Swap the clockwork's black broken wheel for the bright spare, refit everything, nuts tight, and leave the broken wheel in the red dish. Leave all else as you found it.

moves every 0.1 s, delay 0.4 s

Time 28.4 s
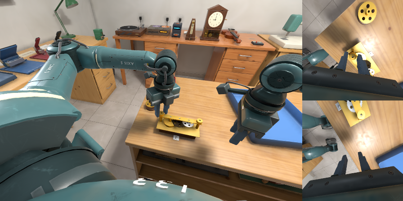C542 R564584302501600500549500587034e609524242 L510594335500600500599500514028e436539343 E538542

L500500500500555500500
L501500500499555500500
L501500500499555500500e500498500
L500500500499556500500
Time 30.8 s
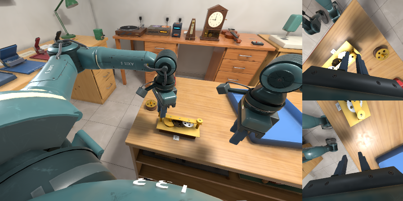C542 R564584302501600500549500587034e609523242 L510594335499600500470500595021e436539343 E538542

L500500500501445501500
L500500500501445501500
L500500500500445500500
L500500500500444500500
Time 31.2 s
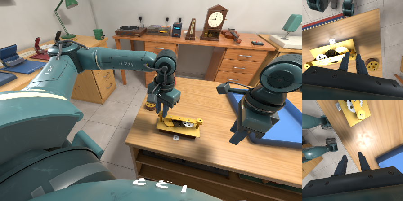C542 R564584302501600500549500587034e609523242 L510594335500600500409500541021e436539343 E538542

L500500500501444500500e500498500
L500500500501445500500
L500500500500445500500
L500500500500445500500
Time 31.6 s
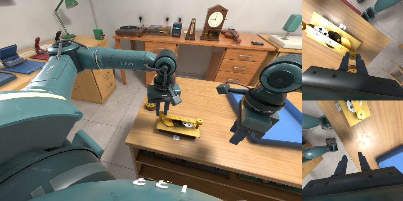C542 R564584302501600500549500587034e609523242 L510594335500600500405500469021e436540343 E538542

Re499500500 L500500500500445500500e500497500
L500500500500444500500
L500500500501444501500
L500500500501445501500
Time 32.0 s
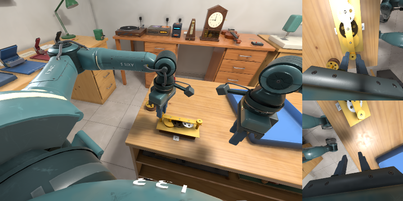C542 R564585302500600500549500587034e609524242 L510594335500600500458500409021e436540343 E538542

L500500500500445500500
L500500500500445500500e500498500
Re501501499 L500500500501445501500
L500500500501444501500e502496500
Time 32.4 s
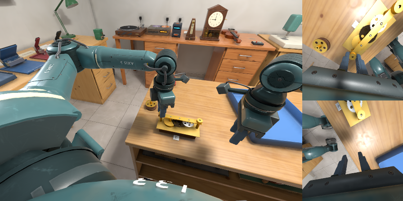C542 R564584302501600500549500587034e608523242 L510593335499600500540500408021e436539343 E538542

L500500500500444500500
L500499500500445500500
L500500500501445501500
L500500500501445501500
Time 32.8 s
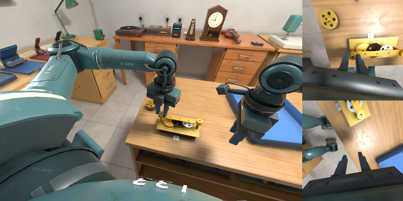C542 R564584302500600500549500587034e609523242 L510593335500600500595500468021e436538343 E538542

L500500500500445500500
L500499500500448500500
L500500500500467500500e499498500
hold
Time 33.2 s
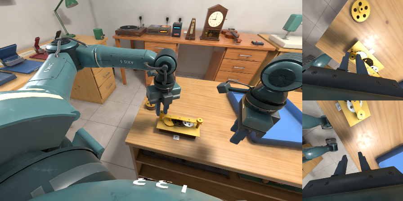C542 R564583302501600500549500587034e608523242 L510593335499600500588500548021e436538343 E538542

hold
hold
L500500500500523500510
L500500500500546500507
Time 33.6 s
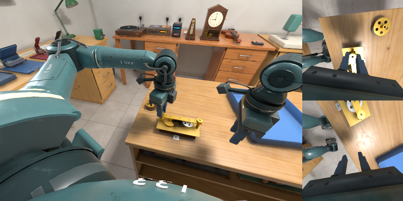C542 R564584302500600500549500587034e609523242 L510594335500600500554500584021e436539343 E538542

L500500500500555500500
L500499500500555500500e500498500
L500499500499555500500
L500500500499556500500
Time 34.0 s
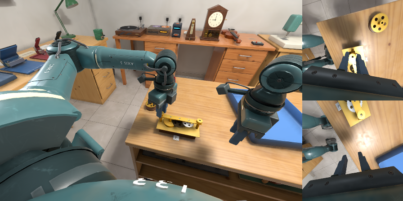C542 R564584302500600500549500587034e608523242 L510594335500600500585500553028e436539343 E538542

L500501500500556500500
L500500500500555499500
Re499500500 L500500500499555499500e499498500
L500500500499555500500
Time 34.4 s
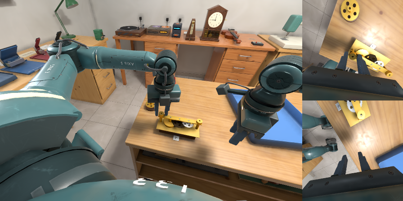C542 R564584302501600500549500587034e609523242 L510594335499600500596501473028e436539343 E538542

L500499500500555500500
L500500499500556500500
L500501500500556500500
L500500500499555499500e500497499
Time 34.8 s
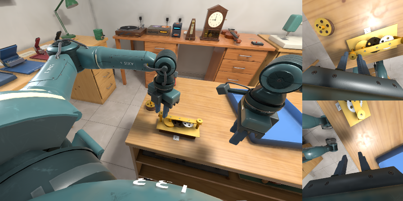C542 R564584302501600500549500587034e608523242 L510593335500600500554500416028e436539343 E538542

L500500500499555500500
L500499500500555500500
L500500500499556500500
L500500500499556500500
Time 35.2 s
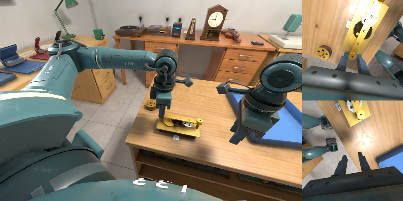C542 R564583302500600500549500587034e608522242 L510593335500600500463500407028e436538343 E538542

L500500500499555499500e499500500
Re501501500 L500500500500555499500
L500501500500555500500
L500501500500555500500e501500500
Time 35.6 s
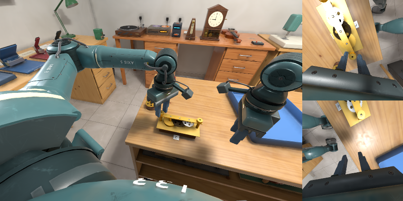C542 R564583302500600500549500587034e608523242 L510593335499600500406499465028e436539343 E538542

L500499500499556500500
L500500500500552500482
L500501500500532500500
L500500500500507500500
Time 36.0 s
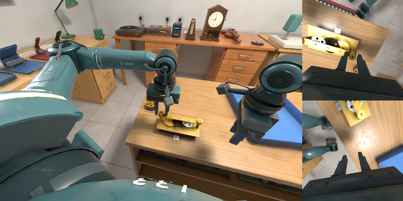C542 R564584302500600500549500587034e608523242 L510594335500600500407500536028e436540343 E538542

L500499500500478500500
Re500500499 L500499500500455500500e500496500
L500499500500446500500
L500499500500445500500
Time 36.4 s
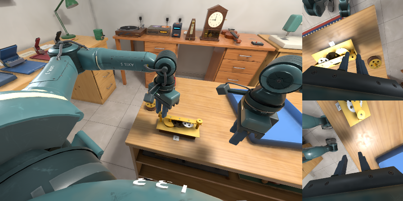C542 R564584302500600500549500587034e609523242 L510594335499600500430499572021e436540343 E538542

L500499500501445500500
L500499500501444500500
L500499500500444501500e501496500
L500499500500445501500
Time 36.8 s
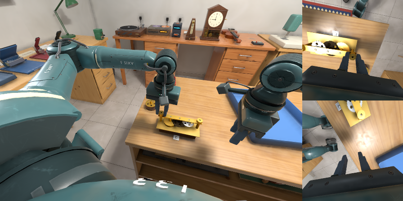C542 R564584302501600500549500587034e608523242 L510593335500600500400500500020e436539343 E538542

L500499500501445500500
L500499500501445500500
L500499500500445500500
L500499500500444501500
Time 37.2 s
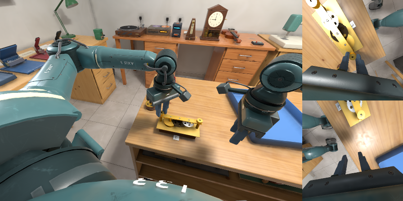C542 R564584302501600500549500587034e608523242 L510593335500600500433500426020e436539343 E538542

L500499500500444501500e502496500
L500499500501445500500
L500499500501445500500
L500499500500445500500
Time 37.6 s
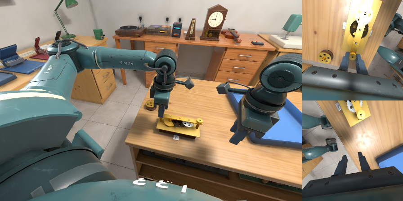C542 R564584302501600500549500587034e608523242 L510593335499600500510500400020e436539343 E538542

L500499499500445501500
L500499499501444501500
L500499499501444500500e500498500
L500499499500445500500
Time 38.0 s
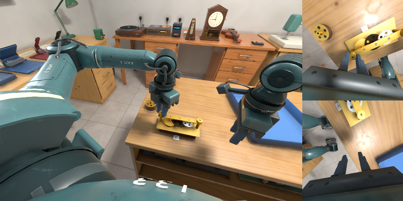C542 R564584302501600500549500587034e608523242 L510593335500600500580500440020e436539343 E538542

L500499499500445500500
L500500500500445501500e501497500
L500500500500445500500
L500499500500448500500
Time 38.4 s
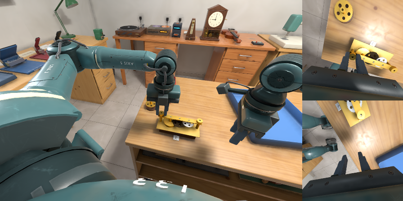C542 R564584302501600500549500587034e608523242 L510594335500600500598500519020e436539343 E538542

L500499500500468500500
L500499500500489500500
hold
L500499500
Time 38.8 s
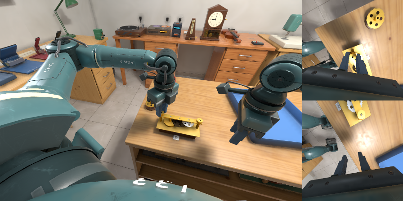C542 R564584302501600500549500587034e608523242 L510593335500600500557500582020e436538343 E538542

hold
hold
L499492500500504500500
L497486500500508500500
L488487502500512500500
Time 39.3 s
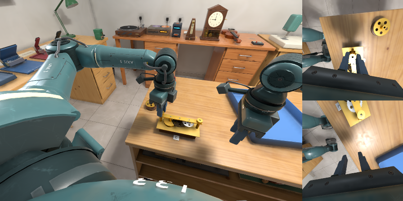C542 R564584302501600500549500587034e608523242 L510592335500600500554500584020e436538343 E538542

L478493504500515500500
L471498505500517500500
L470502505500518500500
L476511504500518501500
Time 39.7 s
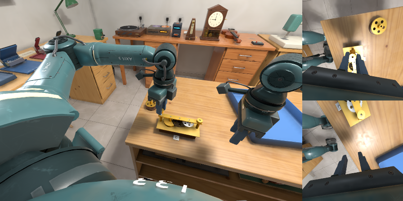C542 R564584302500600500549500587034e608523242 L508588335500600500563500578020e433537342 E538542

L484519502500517501500
L493527501500517500500
L498532500500517500500
L500533500500517500500e502506501
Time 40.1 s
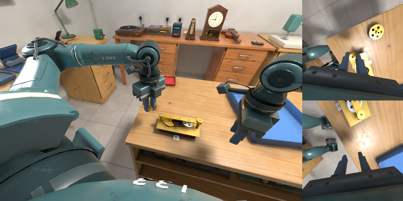C542 R564584302500600500549500587034e609523242 L496590337500600500581500559020e422538337 E538542

L500532500500516500500e501505501
L500525500500513499500
L500517500500509499500
L500510500500504500500
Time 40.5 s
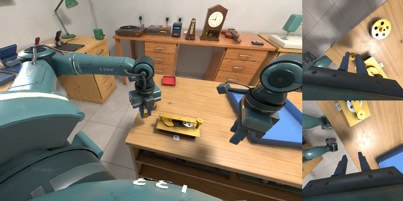C542 R564584302501600500549500587034e608523242 L494603337499600500593501536020e420542337 E538542

L500506500
hold
hold
hold
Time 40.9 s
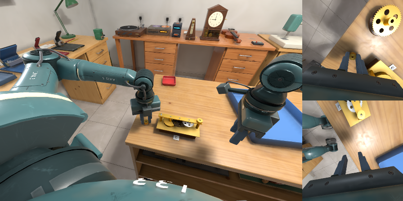C542 R564584302501600500549500587034e608523242 L494611338500600500598500522020e420544337 E538542

L500500500500500500510
hold
hold
hold
R497500504 L500494500500502500500
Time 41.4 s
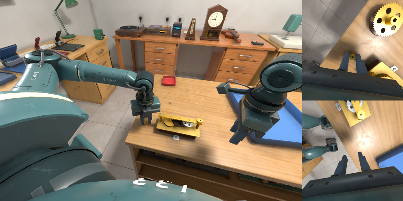C542 R564584302501600500549500587034e608523242 L494612338500600500598500522024e421544337 E538542

R491500512 L500485500500506500500
R483499522 L500473500500510500500
R476499531 L500462500500513500500
R473500536 L500458502500516500500
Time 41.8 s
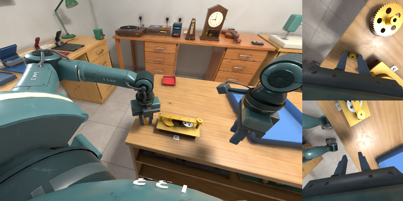C542 R564584302501600500549500587034e608523243 L494612338500600500598500522030e420544337 E538542

R473500536 L500460505499517500500
R478500530 L500466512499517500500
R484500522 L499473521500517500500
R491500513 L498482530500516500500
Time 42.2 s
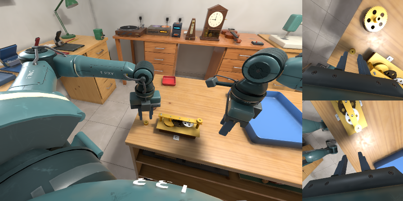C542 R556583313500600500549500587034e598524255 L494598338500600501600500505030e419540336 E538542

L498492537500515500500e505495502
R500500501 L499497534500513500500
L499499525500510500500
L499501515501506500500
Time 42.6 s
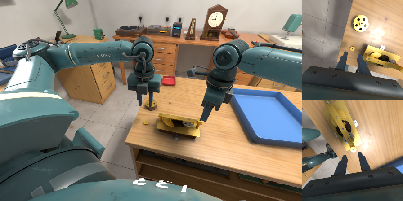C542 R547583325501600500549500587034e588526263 L494584346500600500597500477030e420537336 E538542

hold
L500500501
hold
hold
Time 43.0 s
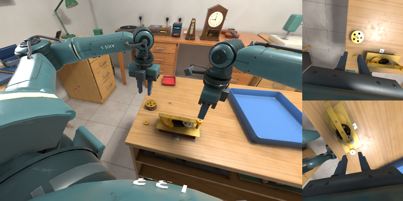C542 R547583326500600500549500587034e587526263 L493583357500600499593500463030e422536337 E538542

R501508499
R502515499
R501518499
R501517500e500505501
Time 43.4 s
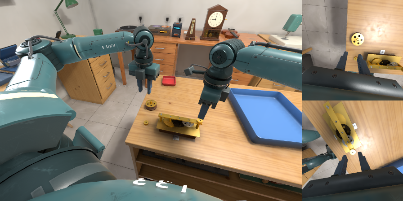C542 R547583326500600500549500587034e587526263 L493583358500600500592500462030e422536337 E538542

R500515500
R500512500
R500508500
R500502500
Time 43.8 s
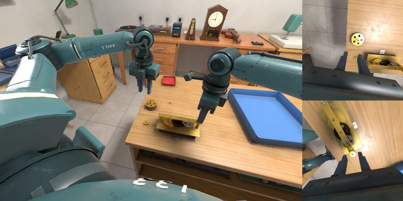C542 R548591325501600500549500587034e588529263 L493583358500600500592500462030e422536337 E538542

hold
R500499500500500500477
R500500500
hold
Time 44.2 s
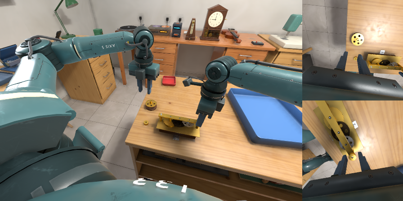C542 R547594325501600500549500587034e588531263 L493583358500600500592500462030e422536337 E538542

hold
hold
hold
hold
hold
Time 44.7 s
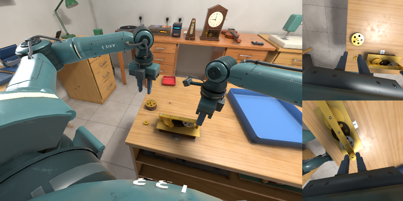C542 R547594325501600500549500587021e588531263 L493583358500600500592500462030e422536337 E538542

R500500500500477500500 L500500500500511500500
R500500500500454500500 L500500500500523500500
R500500500500445500500e501504500 L500500500500527500500
R500500500500445501500 L500500500500527500500
R500500500500445501500e501503500 L500500500499527500500
R500500500500445500500 L500500500499527500500
R500500500500444500500 L500500500500526500500
